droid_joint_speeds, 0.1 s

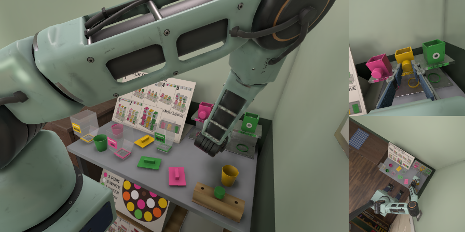R joints 55 63 26 117 -36 -58 -17, 637 -194 148, 97 1 -25, 1 -100 0, 30. Torso joints 388. Base. Camera -33 -270 506, 80 37 -48, 45 -89 5

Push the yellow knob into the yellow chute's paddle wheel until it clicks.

[0.00, 0.00, 0.00, 0.00, 0.00, 0.00, 0.00, 0.66, 0.000, 0.000, 0.000, 0.00]
